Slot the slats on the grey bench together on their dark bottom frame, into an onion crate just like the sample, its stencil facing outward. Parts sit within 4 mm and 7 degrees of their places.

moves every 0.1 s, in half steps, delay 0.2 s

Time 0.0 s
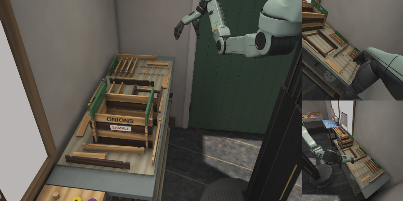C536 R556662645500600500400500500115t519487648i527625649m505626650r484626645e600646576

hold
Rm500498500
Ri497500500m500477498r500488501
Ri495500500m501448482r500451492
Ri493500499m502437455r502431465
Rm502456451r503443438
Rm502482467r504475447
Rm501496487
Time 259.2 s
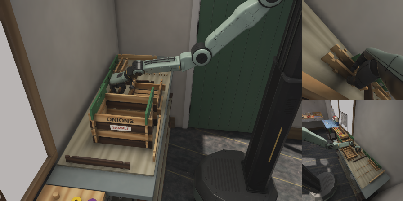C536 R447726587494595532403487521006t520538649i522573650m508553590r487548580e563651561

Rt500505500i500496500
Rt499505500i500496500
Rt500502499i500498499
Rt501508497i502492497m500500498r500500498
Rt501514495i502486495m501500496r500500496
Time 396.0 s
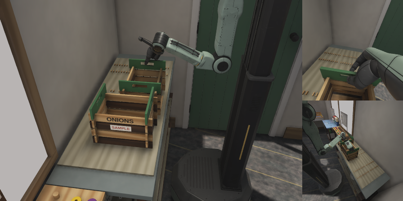C536 R493680599459590518533497594006t520538648i522573650m508552580r487546572e590663561

Rr500502504
R500496500m500500503
hold
Rm500500503r500500501
Rm500500503
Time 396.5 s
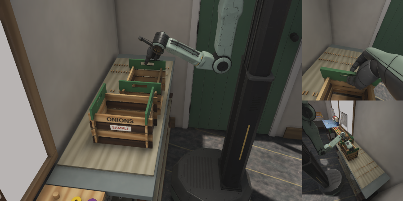C536 R493679599459589517533497594006t520538648i521574650m508552585r487548579e590663561

hold
Rm500501503
R500494500t500498501i499503500
R500476500t500494501i499507500
R502458503t500491500i499509499
R502452513t500489500i499510500
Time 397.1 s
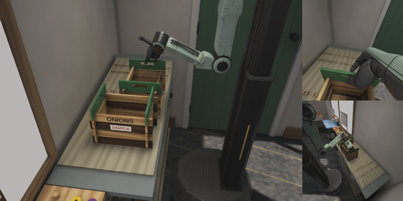C536 R493677599459590518533497594010t519535649i521577650m508553590r487548580e589663561

R502456528t500489500i499511500
R508462553t500489500i499511500
R512468577t500489500i500511500
R513474596t500489500i500511500
R515478606t500489500i500511500
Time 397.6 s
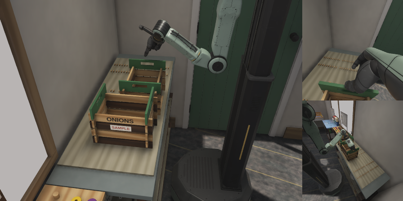C536 R494666610459590517533497594036t519518649i519594650m508553590r487548580e584663561

R517482610t500489500i500511500
R517482610t500489500i500510500
R514486597t500489500i500510500
R511488580t500489500i500510500
R508492558t500490499i500509499
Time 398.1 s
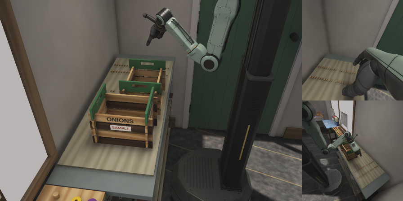C536 R499661639459590516533498594063t519500649i519612650m508553590r487548580e577662566

R506494540t500491498i500509498
R504496519
R501498504
hold
hold
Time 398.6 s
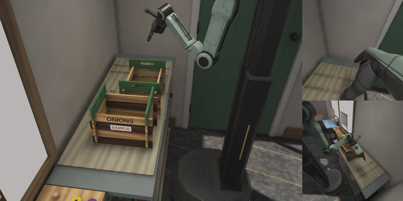C536 R500659649459590517533497594082t519488647i519625648m508553590r487548580e574662570

hold
hold
hold
hold
hold
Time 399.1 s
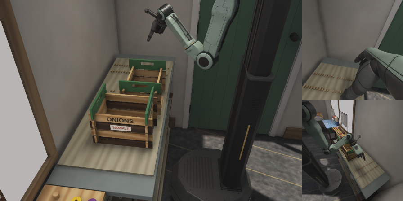C536 R500659649459590517533497594083t519487647i519625648m508553590r487548580e574662570

hold
hold
hold
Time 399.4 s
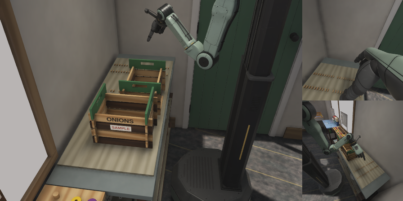C536 R500659649459589518533497594083t519487647i519625648m508553590r487548580e574662570

hold
hold
hold
hold
hold
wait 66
done
